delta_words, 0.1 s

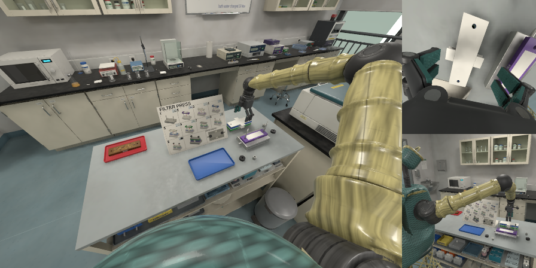R 296 576 780, 0 100 -2, 42 -1 -91, 111. Base. Head -14 44. Camera 687, 0 70 72, 100 0 0

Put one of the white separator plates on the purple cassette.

R left 3 up 1 away 10 tipaway 1
